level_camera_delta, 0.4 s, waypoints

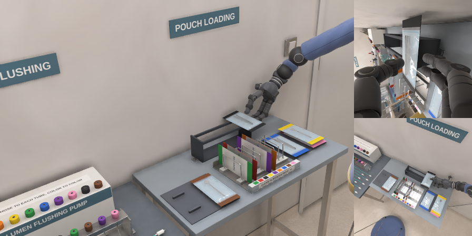R 294 740 1513, -67 58 -47, 48 82 32, 38, tips 0 -31 176, 15 30 178, -15 29 178. Base. Camera 859, -3 44 90, 100 6 0

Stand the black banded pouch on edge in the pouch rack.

R503509502482501527484t500508500i500490500m500493500 B500500500
